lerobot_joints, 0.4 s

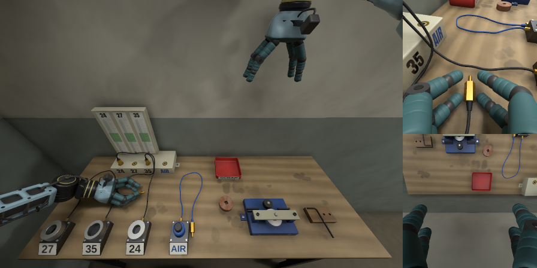R joints 139 13 -132 42 -40 110 109, 532 -203 457, 0 0 -100, 0 100 0, 112, tips 19 -66 131, 19 66 131, -19 66 131, -19 -66 131. L joints 72 84 -109 100 -24 46 161, 406 275 28, 20 -81 -56, -97 -24 0, 18, tips 18 18 131, 19 -17 131, -19 -18 131, -19 18 131. Torso joints 721. Base. Camera 138 1 579, 75 -1 -66, -1 -100 0
{"right_j1.pos": 139.3, "right_j2.pos": 13.2, "right_j3.pos": -132.2, "right_j4.pos": 41.5, "right_j5.pos": -39.7, "right_j6.pos": 110.3, "right_j7.pos": 109.1, "right_grip.pos": 100, "right_thumb_x.pos": 18.6, "right_thumb_y.pos": -65.8, "right_thumb_z.pos": 131.2, "right_index_x.pos": 18.6, "right_index_y.pos": 65.7, "right_index_z.pos": 131.2, "right_middle_x.pos": -18.6, "right_middle_y.pos": 65.7, "right_middle_z.pos": 131.2, "right_ring_x.pos": -18.6, "right_ring_y.pos": -65.7, "right_ring_z.pos": 131.2, "left_j1.pos": 72.4, "left_j2.pos": 83.9, "left_j3.pos": -109.3, "left_j4.pos": 99.7, "left_j5.pos": -24.4, "left_j6.pos": 46.1, "left_j7.pos": 160.5, "left_grip.pos": 16, "left_thumb_x.pos": 18.5, "left_thumb_y.pos": 17.5, "left_thumb_z.pos": 130.7, "left_index_x.pos": 18.6, "left_index_y.pos": -16.8, "left_index_z.pos": 130.6, "left_middle_x.pos": -18.6, "left_middle_y.pos": -18.0, "left_middle_z.pos": 131.0, "left_ring_x.pos": -18.6, "left_ring_y.pos": 17.7, "left_ring_z.pos": 131.1, "t1.pos": 720.9, "forward.pos": 0.0, "left.pos": 0.0, "turn_left.pos": 0.0}

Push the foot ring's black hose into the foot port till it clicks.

{"right_j1.pos": 139.4, "right_j2.pos": 13.2, "right_j3.pos": -132.2, "right_j4.pos": 41.6, "right_j5.pos": -39.7, "right_j6.pos": 110.3, "right_j7.pos": 109.1, "right_grip.pos": 100, "right_thumb_x.pos": 18.6, "right_thumb_y.pos": -65.8, "right_thumb_z.pos": 131.2, "right_index_x.pos": 18.6, "right_index_y.pos": 65.7, "right_index_z.pos": 131.2, "right_middle_x.pos": -18.6, "right_middle_y.pos": 65.7, "right_middle_z.pos": 131.2, "right_ring_x.pos": -18.6, "right_ring_y.pos": -65.7, "right_ring_z.pos": 131.2, "left_j1.pos": 72.3, "left_j2.pos": 84.3, "left_j3.pos": -109.2, "left_j4.pos": 99.0, "left_j5.pos": -24.1, "left_j6.pos": 47.0, "left_j7.pos": 159.9, "left_grip.pos": 20, "left_thumb_x.pos": 18.5, "left_thumb_y.pos": 18.8, "left_thumb_z.pos": 130.8, "left_index_x.pos": 18.6, "left_index_y.pos": -19.9, "left_index_z.pos": 130.6, "left_middle_x.pos": -18.6, "left_middle_y.pos": -18.8, "left_middle_z.pos": 131.0, "left_ring_x.pos": -18.6, "left_ring_y.pos": 18.7, "left_ring_z.pos": 131.1, "t1.pos": 721.0, "forward.pos": 0.0, "left.pos": 0.0, "turn_left.pos": 0.0}
